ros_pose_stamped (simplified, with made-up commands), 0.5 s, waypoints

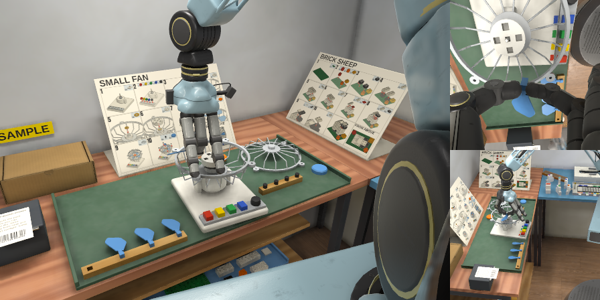R 691 61 172, -1 4 -100, -100 -4 1, 4, tips 0 -17 157, 30 107 171, 0 11 159, -30 109 169. Camera -49 235 566, 84 -29 -46, -32 -95 1
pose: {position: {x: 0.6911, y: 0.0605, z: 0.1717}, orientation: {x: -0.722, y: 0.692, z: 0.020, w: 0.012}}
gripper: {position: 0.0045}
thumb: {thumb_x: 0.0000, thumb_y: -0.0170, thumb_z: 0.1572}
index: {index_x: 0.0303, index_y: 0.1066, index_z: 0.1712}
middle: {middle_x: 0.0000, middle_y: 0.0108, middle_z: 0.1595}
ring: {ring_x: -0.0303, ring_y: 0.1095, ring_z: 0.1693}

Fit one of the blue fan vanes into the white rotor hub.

pose: {position: {x: 0.7174, y: 0.0176, z: 0.1489}, orientation: {x: -0.778, y: 0.627, z: 0.021, w: 0.013}}
gripper: {position: 0.0000}
thumb: {thumb_x: 0.0000, thumb_y: -0.0146, thumb_z: 0.1561}
index: {index_x: 0.0303, index_y: 0.1110, index_z: 0.1680}
middle: {middle_x: 0.0000, middle_y: 0.0066, middle_z: 0.1574}
ring: {ring_x: -0.0303, ring_y: 0.1107, ring_z: 0.1687}
